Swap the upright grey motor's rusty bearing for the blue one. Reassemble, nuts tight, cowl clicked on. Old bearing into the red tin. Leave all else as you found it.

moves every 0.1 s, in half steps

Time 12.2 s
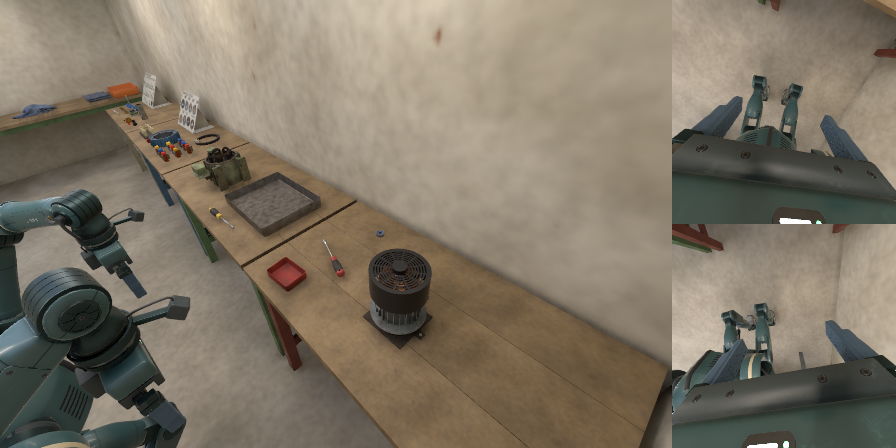C537 R421613300500600500572500431110e381594248 L364628373499600500572500431110e291589386

hold
R500496500 L500496500
R500488500e500488500 L500488500e500488500
R500478500e500476500 L500478500e500476500
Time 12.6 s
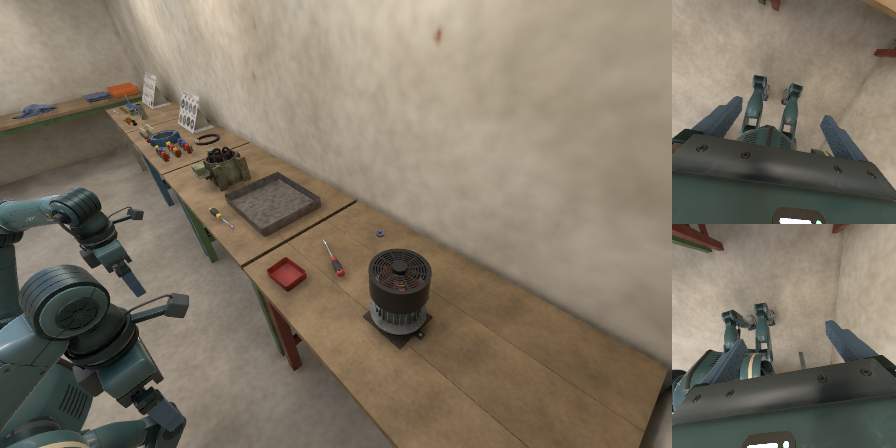C537 R421611300500600500572500431110e381593248 L364626373499600500572500431110e291589386

R500468500e500464497 L500466500e500464500
R500458500e500458500 L500458500e500458500
R500446500e500454503 L500448500e501454498
R500444500e500454506 L500446500e501456498
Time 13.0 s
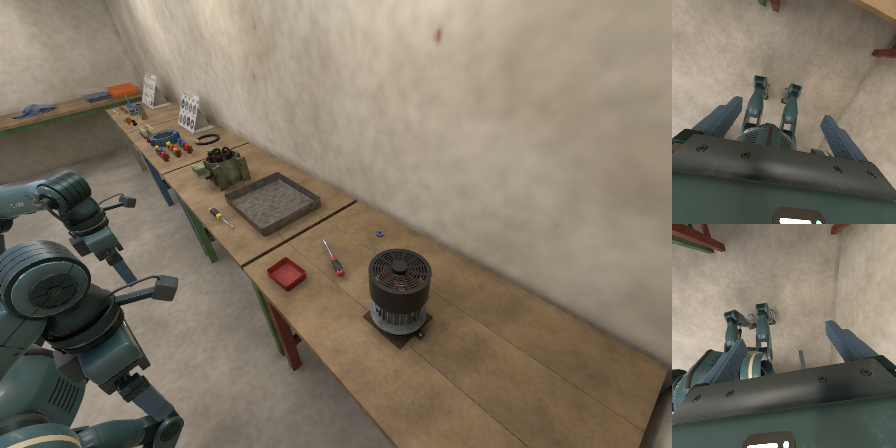C537 R421603300500600500572500431110e381584249 L364618373499600500572500431110e292580386

R500452500e500456503 L500450500e501458498
R500458500e499458502 L500456500e500458500
R500458500e499456502 L500458500e500458500
R500458500e500458500 L500460500e500458500
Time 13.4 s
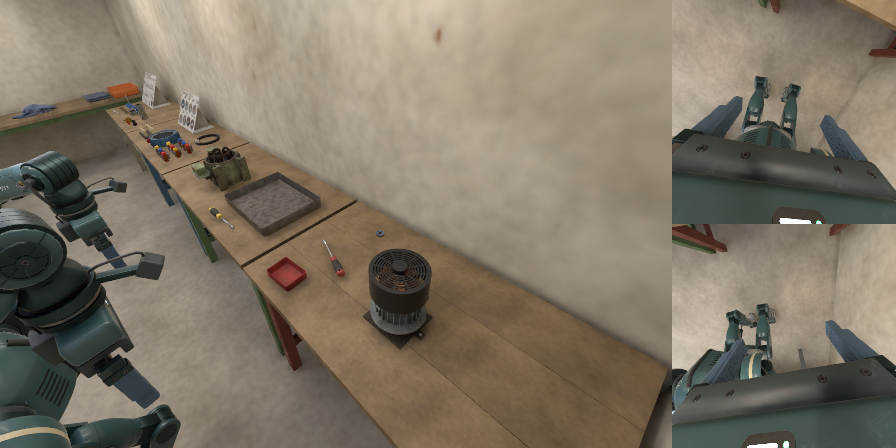C537 R421592300500600500572500431110e380575249 L364607373499600500572500431110e292572385

R500458500e500458500 L500458500e500458500
R500460500e501458498 L500460500e500458500
R500458500e500458500 L500458500e500456500
R500458500e500458500 L500458500e500458500
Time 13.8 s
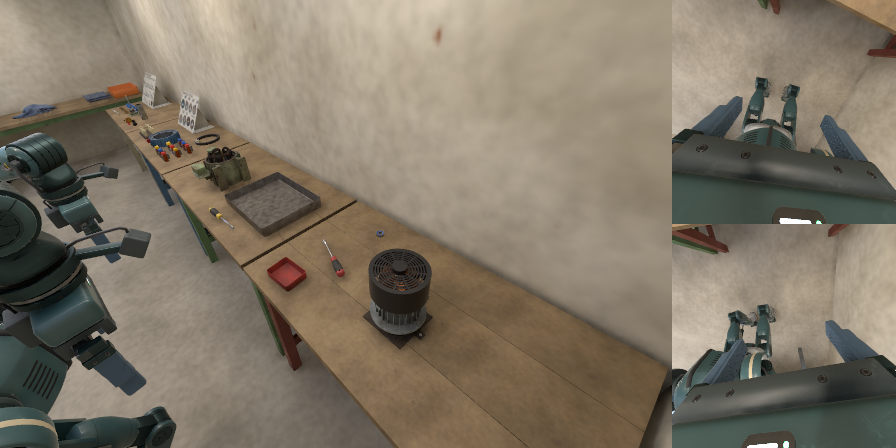C537 R421584300500600500572500431110e381566249 L364599373499600500572500431110e292563385

R500460500e500458500 L500458500e500458500
R500460500e501458498 L500460500e499458502
R500458500e501458498 L500458500e500456500
R500456500e500456500 L500456500e500456500
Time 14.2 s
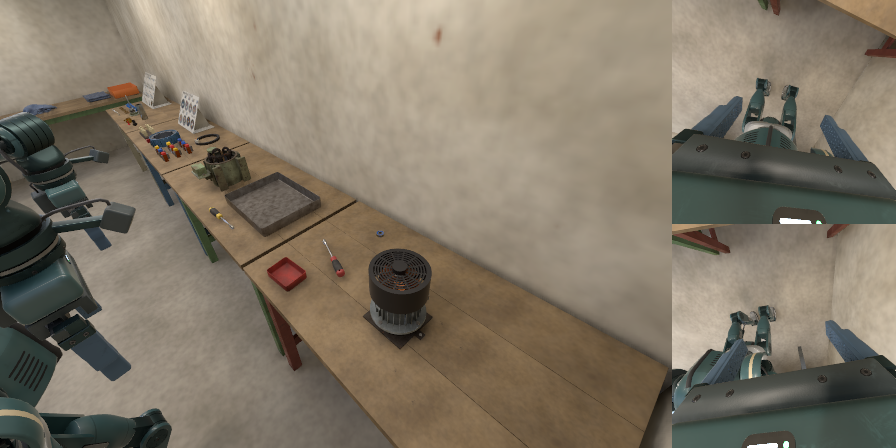C537 R421575300500600500572500431110e381558249 L364589373499600500572500431110e292554385

R500456500e500456500 L500456500e500456500
R500456500e500456500 L500456500e500456500
R500458500e500458500 L500460500e499456502
R500466500e501460496 L500466500e497458503
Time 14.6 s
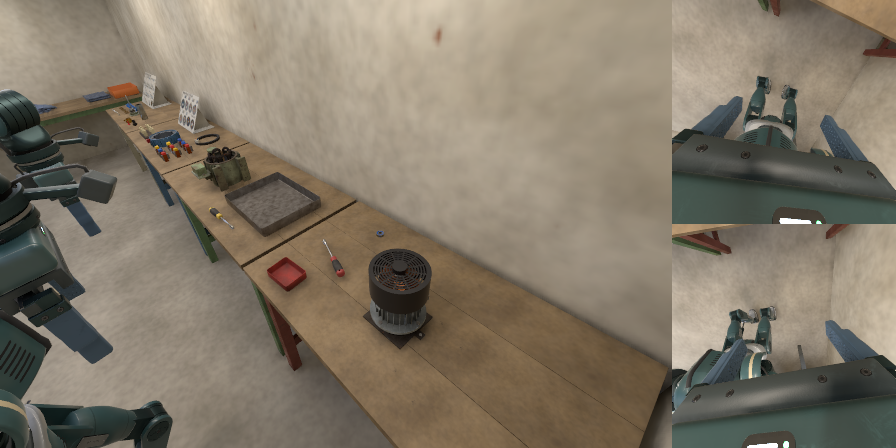C537 R421566300500600500572500431110e381548249 L364580373499600500572500431110e292545385

R500476500e501466493 L500476500e497464503
Re500482494 L500488500e499480502
hold
hold
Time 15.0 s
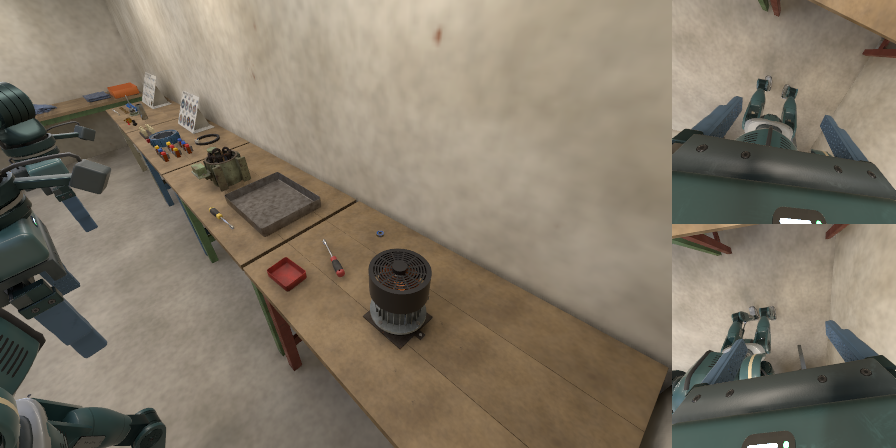C537 R421564300500600500572500431110e381544248 L364578373499600500572500431110e291540386

hold
L500498500
R500498500
B501499500
B505496499
B510492499
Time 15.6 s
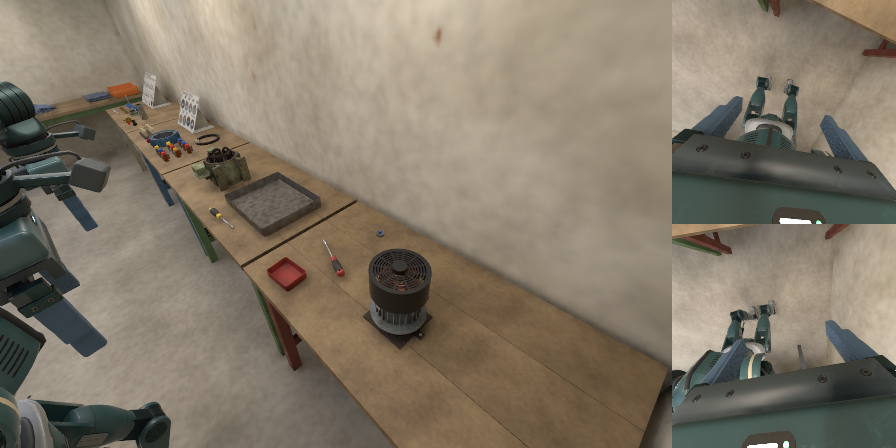C537 R421563300500600500572500431110e381544248 L364578373500600500572500431110e292540386

B515488498
B520484497
B524481496
B528478496
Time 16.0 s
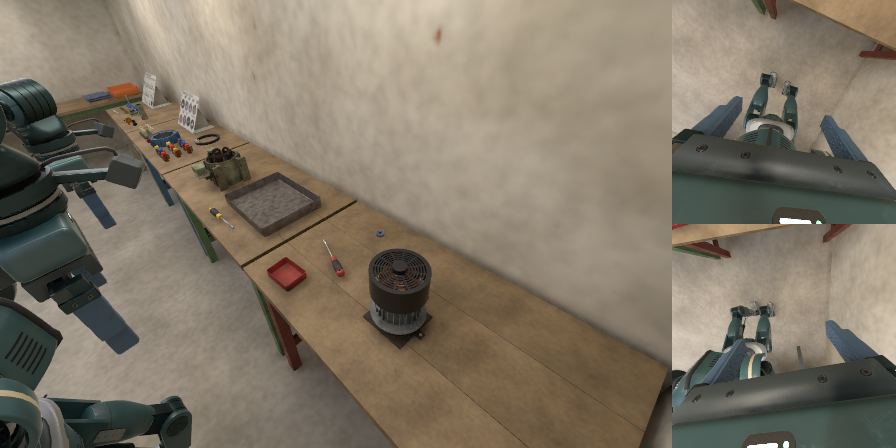C537 R432563300500600500571500430110e391544249 L375578374500600500572500430110e303540387

B532475496
B536471495
B540469494
B542466494
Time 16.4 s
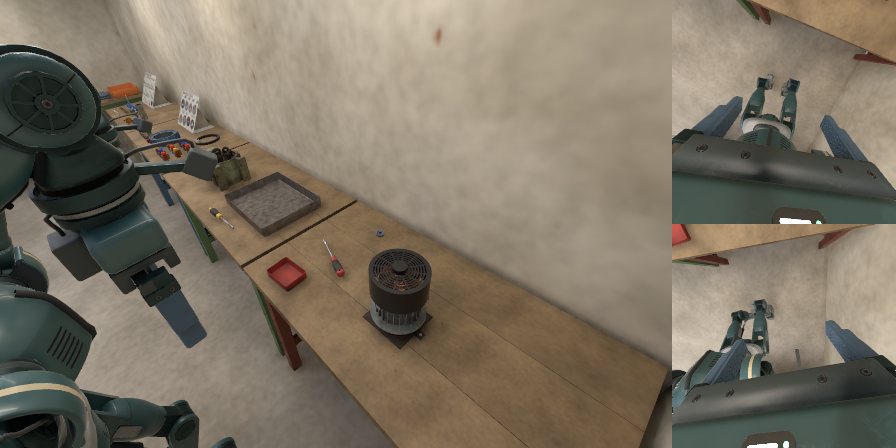C537 R450563301500600500570500429110e408544250 L394578376500600500571500429110e322540390

B545464494
B547463494
B549462493
B550460493
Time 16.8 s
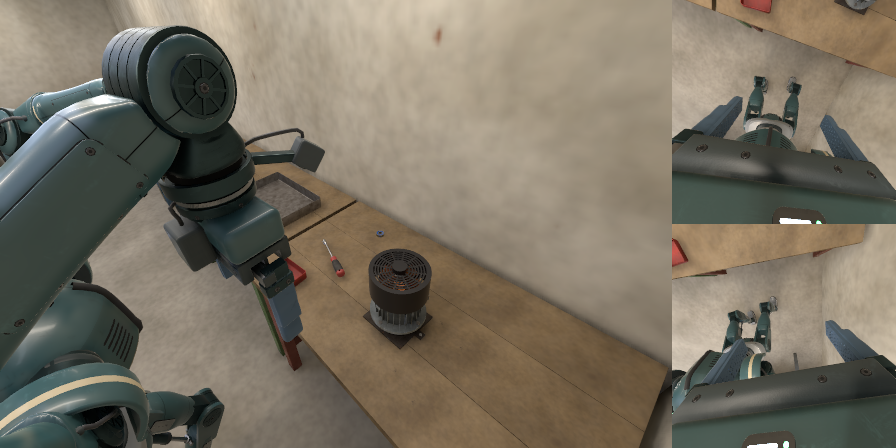C537 R471563301500600500569500428110e432544252 L416578377499600500569500428110e348540393

B551459493
B551459493
B551459493
B551459493
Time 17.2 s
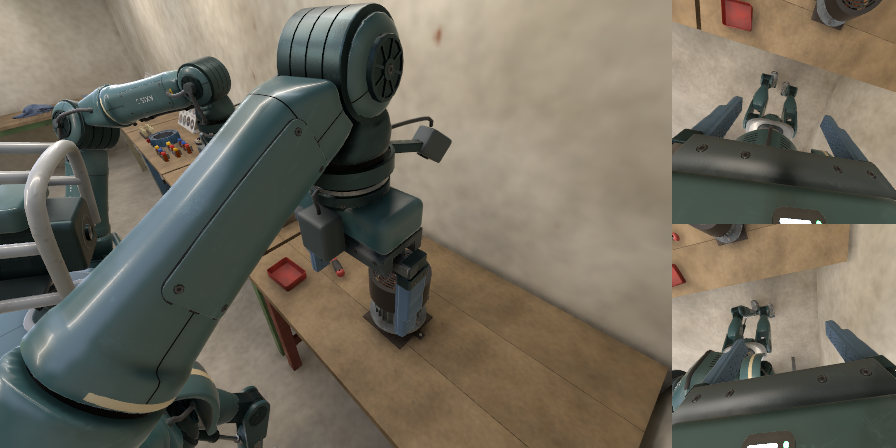C537 R501563301500600500568500426110e457544252 L448578378499600500568500426110e377540395

B550460493
B548462493
B546463493
B544465494
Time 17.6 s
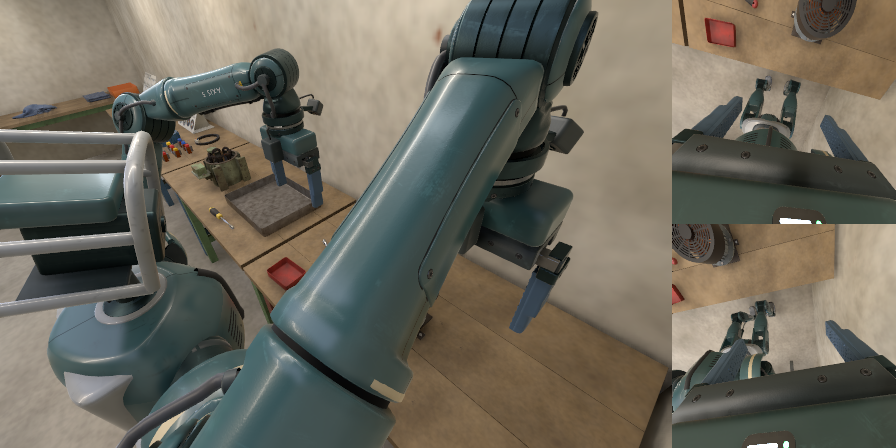C537 R524564301500600500566500425110e482544253 L472578379499600500566500425110e404540397

B542467494
B539469494
B535472495
B531475496
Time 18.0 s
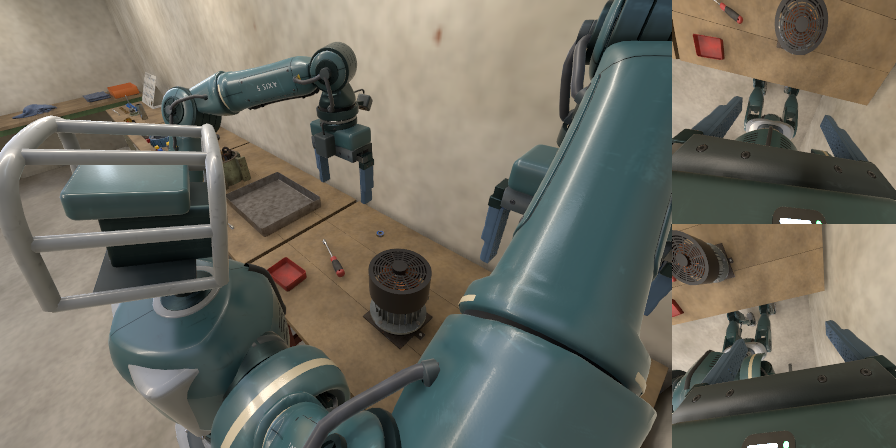C537 R548564300500600500565500424110e502544253 L498578379499600500565500424110e427540398

B527479496
B523482497
B519485498
B514489498
